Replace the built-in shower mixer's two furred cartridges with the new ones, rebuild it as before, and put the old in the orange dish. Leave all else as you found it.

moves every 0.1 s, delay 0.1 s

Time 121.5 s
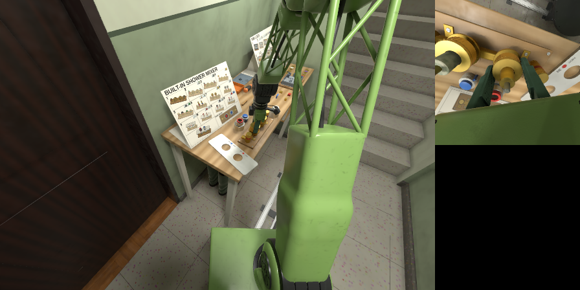C549 R551649408500600500479500402050e551485350

R501500500500541500500
R501500500500541500500
R501500500500541500500
R501500500500541500500
R501500500500542500500
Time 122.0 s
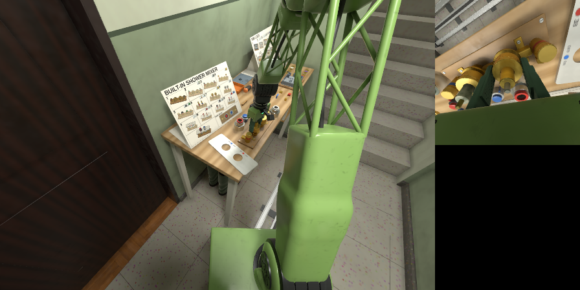C549 R551649408500600500417500444050e551485350

R501500500500542500500
R501500500500541500500
R500500500500541500500
R500500500500541500500
R500500500500541500500
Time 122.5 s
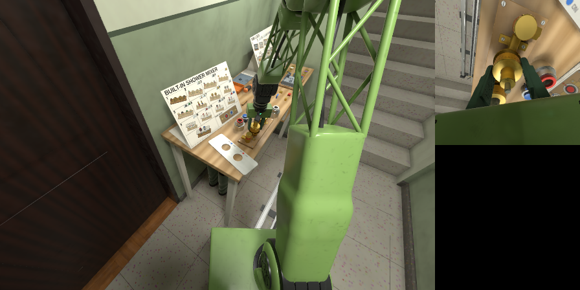C549 R551649408500600500401500517050e551485350

R501500500500541500500
R500500500500541500500
R500500500500541500500
R500500500500541500500
R500500500500541500500
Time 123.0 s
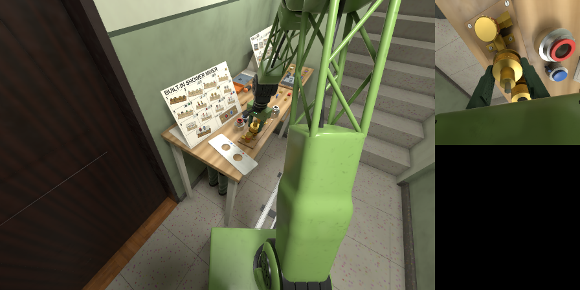C549 R551649408500600500440500580050e551485350

R500500500500541500500
R500500500500541500500
R500500500500541500500
R500500500500541500500
R500500500500541500500
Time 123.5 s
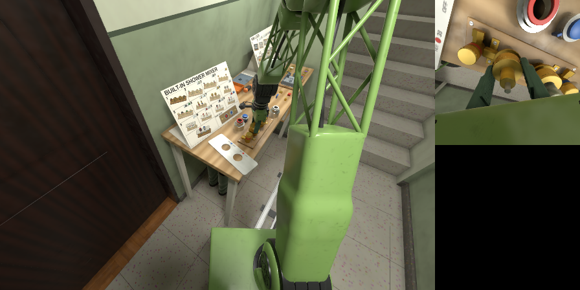C549 R551649408500600500512500599050e551485350

R500500500500541500500
R500500500500541500500
R500500500500541500500
R500500500500541500500
R500500500500541500500
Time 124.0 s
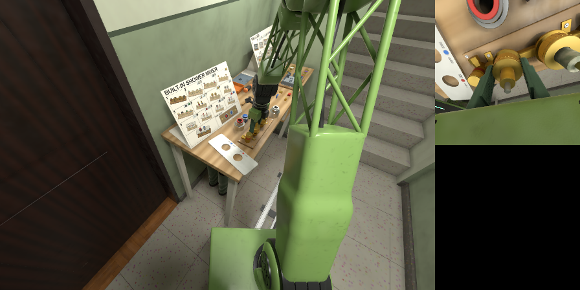C549 R551649408500600500577500564050e551485350

R500500500500537500500
R500500500500523500500
hold
hold
R500500500500500500510
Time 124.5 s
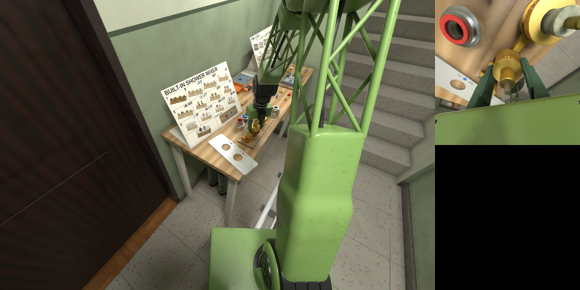C549 R551649408500600500597500526050e551485350

R500500500500500500508
hold
hold
hold
R500500500500489500500
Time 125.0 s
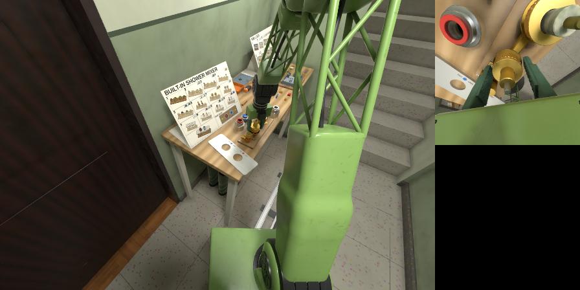C549 R551649408500600500597500526058e551485350

R500500500500472500500
R500500500500461500500
R500500500500458500500
R500500500500458500500
R500500500500458500500
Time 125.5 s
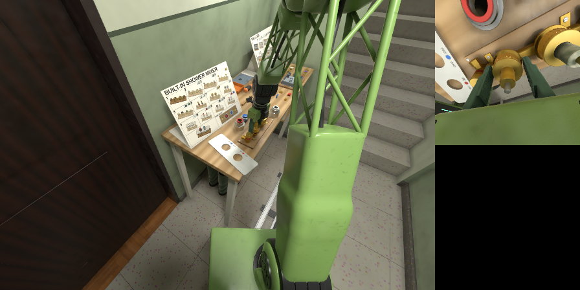C549 R551649408500600500561500579058e551485350

R500500500500458500500
R500499500500458500500
R500499500500458500500
R500500500500458500500
R500500500500458500500
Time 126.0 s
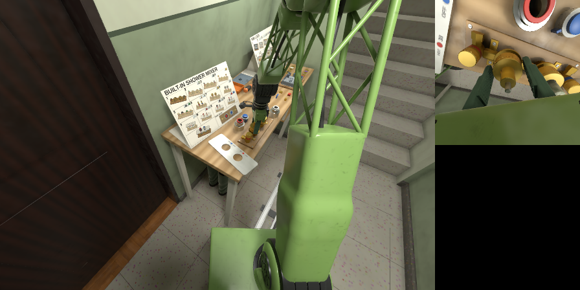C549 R551649408500600500487500599058e551485350

R500500500500458500500
R500500500500457500500
R500500500500459500500
R500500500500472500500
R500500500500488500500
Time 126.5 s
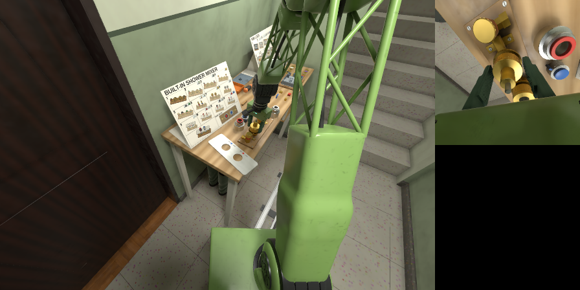C549 R551649408500600500426500567058e551485350

hold
hold
R500500500500501500485
hold
hold
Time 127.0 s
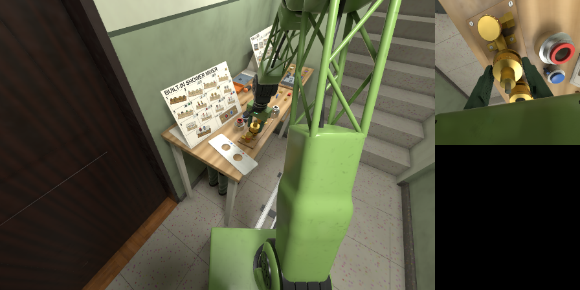C549 R551649408500600500425500566050e551485350

hold
R501500500500501500500
R501500500500513500492
R500500500500530500500
R500500500500539500500
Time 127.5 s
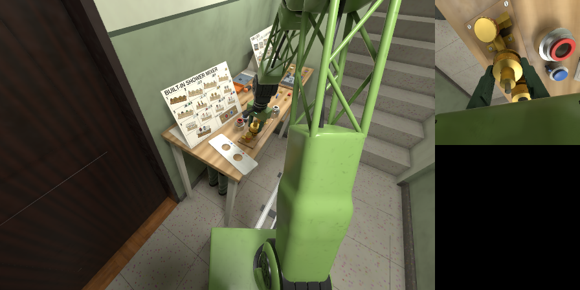C549 R551649408500600500440500580049e551485350

R501500500500541500500
R501500500500541500500
R501500500500541500500
R500500500500541500500
R501500500500541500500
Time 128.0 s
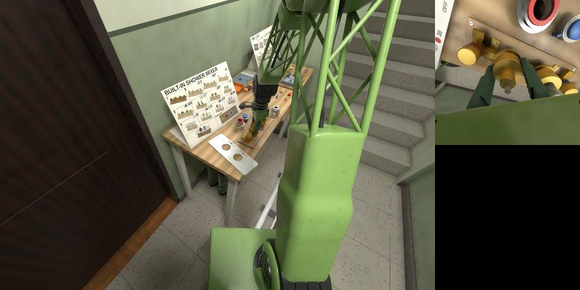C549 R551649408500600500511500599049e551485350

R501500500500541500500
R501500500500538500500
R500500500500533500500
R500500500500530500500
R500500500500529500500
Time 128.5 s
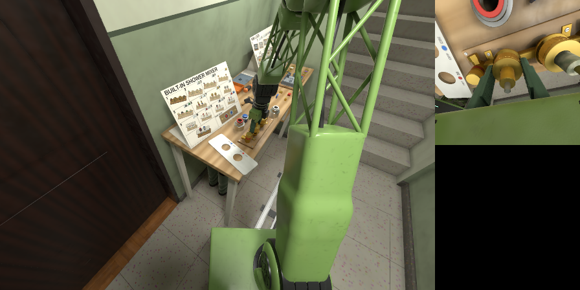C549 R551649408500600500569500572049e551485350

R500500500500522500500
hold
R500501501500504500500
hold
R500500500500500500500
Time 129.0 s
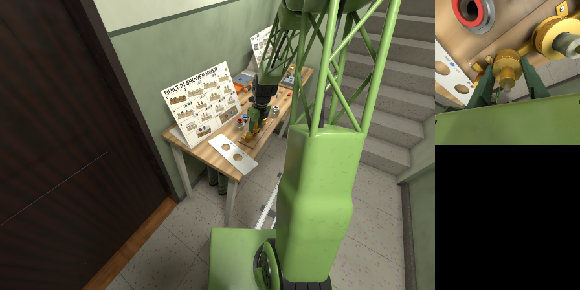C549 R551649408500600500582500558050e551485350

hold
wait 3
R500500500500500500514
hold
hold
hold
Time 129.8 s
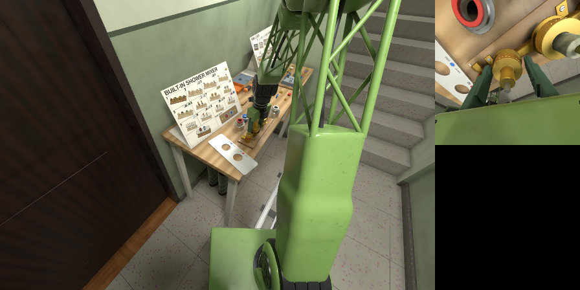C549 R551649408500600500582500558064e551485350

R500494500500501500500
R500482500500504500500
R500468500500506500500
R500456500500507500500
R506454508500509500500
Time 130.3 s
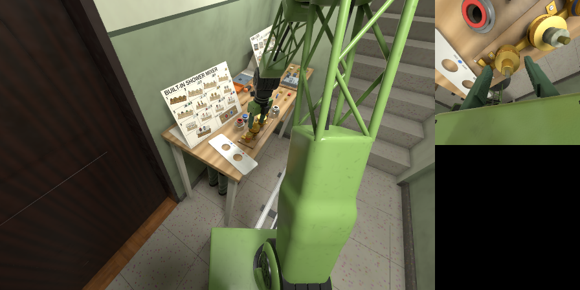C549 R551639408500600500585500552064e551482344

R517464523500510500500
R525483537500509500500
R528503542500509500500
R523520533500510500500
R512534518500510500500
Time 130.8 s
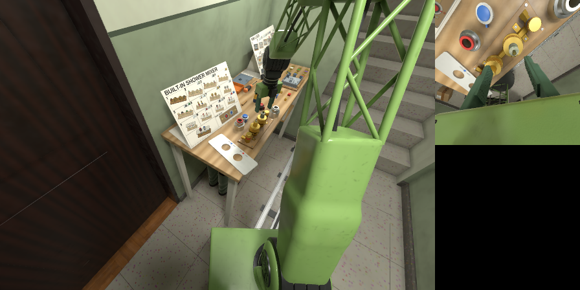C549 R563630424500600500594500535064e557483345

R503539505500509500500
R500537500500509500500
R500530499500508499500
R500521500501507499500
R500513500501504500500
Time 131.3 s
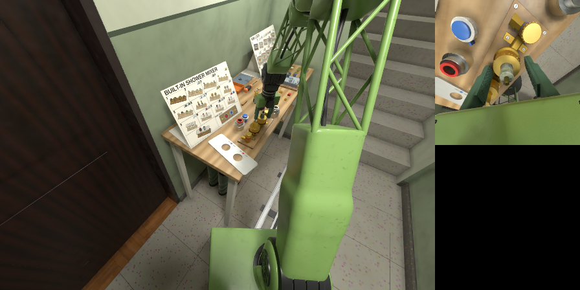C549 R564647425500600500598500520064e559490357

R500506500500502500500
hold
hold
hold
R500500500500500500460
R500500500500500500460
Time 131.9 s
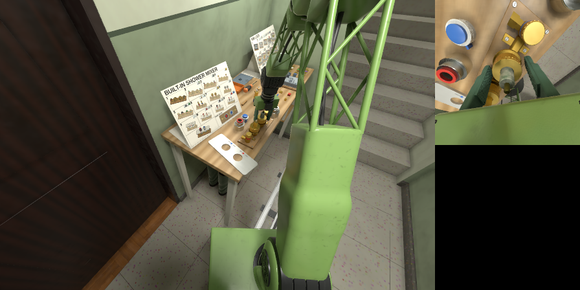C549 R564649425500600500598500518064e559491358

R500500500500500500460
R500500500500500500460
R501500500500500500490
R501500500500500500490
R501500500500492500490
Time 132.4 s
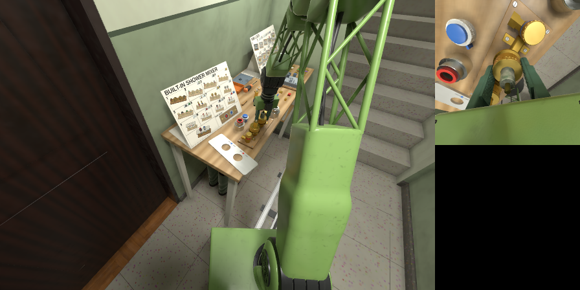C549 R564649425500600500598500518050e559491359

R501500500500476500500
R501499500500463500500
R501499500500458500500
R501499500500457500500
R501499500500458500500
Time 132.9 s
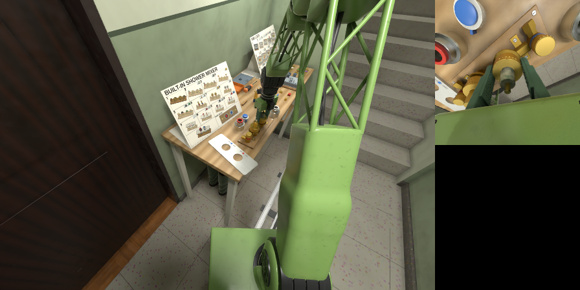C549 R564649425500600500576500565050e559491358

R501499500500458500500
R501499500500458500500
R501499500500458500500
R501499500500459500500
R501499500500459500500
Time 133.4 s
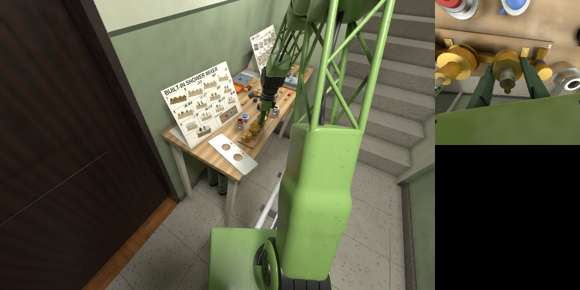C549 R564649425500600500510500600050e559491358

R501499499500458500500
R501499499500458500500
R501499499500458500500
R501499500499458500500
R501499500499459500500
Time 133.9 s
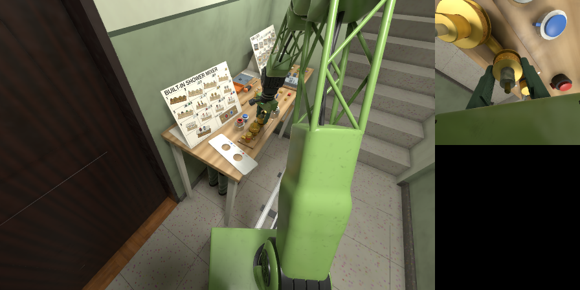C549 R564649425500600500438500579050e559491358

R501499500500459500500
R501499499500458500500
R501499499500458500500
R501499500500458500500
R501500500500458500500
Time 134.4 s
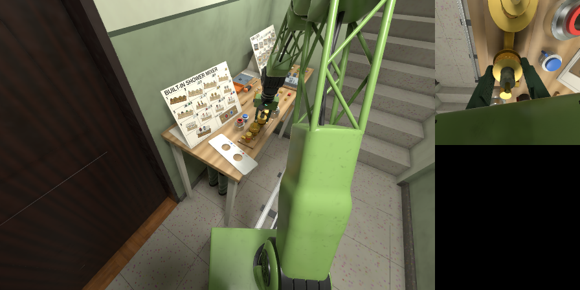C549 R563649425500600500401500515050e559491358

R501500500500458500500
R501500500500459500500
R501500500500459500500
R501500500500458500500
R501500500500458500500
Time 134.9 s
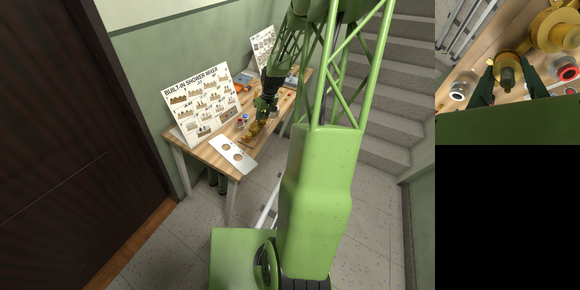C549 R564649425500600500414500449050e559491358

R501500500500458500500
R501500500500458500500
R501500500500458500500
R501500500500459500500
R501500500500459500500
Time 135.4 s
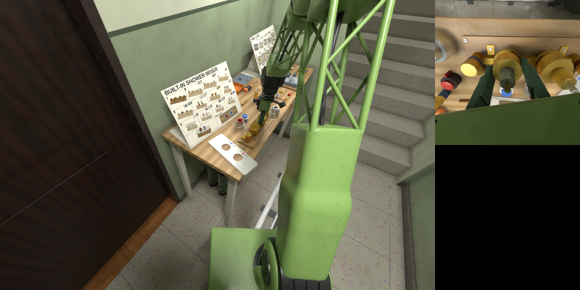C549 R564649425500600500481500402050e559491358

R501500500500458500500
R501500500500458500500
R501500500500458500500
R501500500500458500500
R501500500500458500500
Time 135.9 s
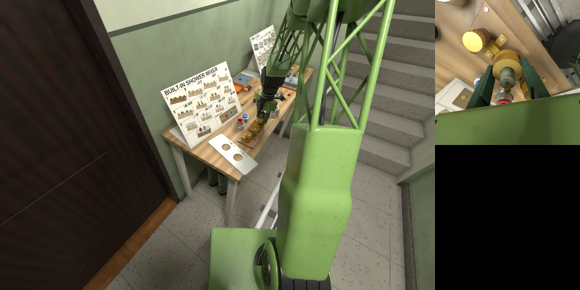C549 R564648425500600500554500416050e559491358

R501500500500459500500
R501500500500459500500
R501500500500469500500
R501500500500485500500
hold
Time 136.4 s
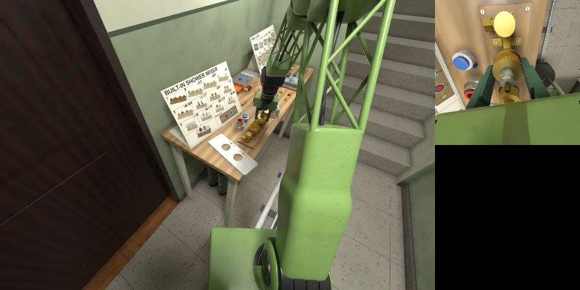C549 R564648425500600500594500465050e559491358

hold
R500500500
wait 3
R500500500500500500510
R500500500500500500508
hold
hold
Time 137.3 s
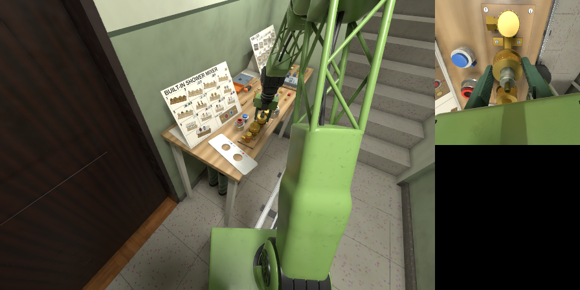C549 R563648425500600500594500467058e558491358

R500500500500502500500
R500500500500515500500
R501500500500531500500
R501500500500539500500
R500500500500541500500
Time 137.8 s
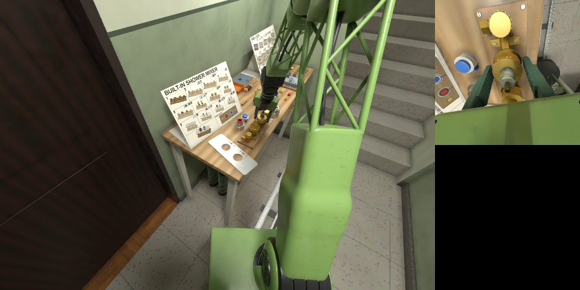C549 R564648425500600500584500446058e559491358

R500500500500541500500
R500500500500541500500
R500500500500541500500
R500500500500541500500
R500500500500541500500
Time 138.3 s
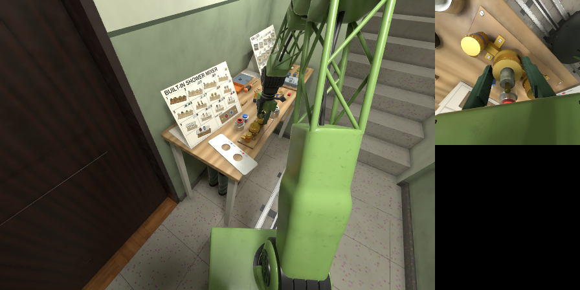C549 R564648425500600500517500401058e559491358

R500500500500541500500
R500500500500541500500
R500500500500541500500
R500500500500541500500
R500500500500541500500
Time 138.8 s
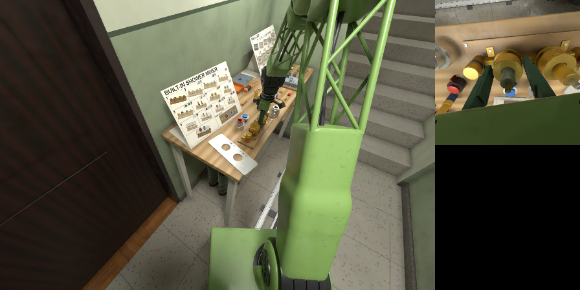C549 R564648425500600500444500417058e559491358

R500500500500541500500
R500500500500541500500
R500500500500541500500
R500500500500541500500
R500500500500540500500
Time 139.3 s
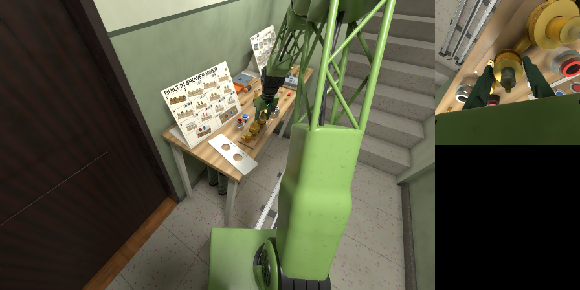C549 R564648425500600500402500479058e559491358

R500500500500540500500
R500500500500541500500
R500500500500541500500
R500500500500541500500
R500500500500541500500
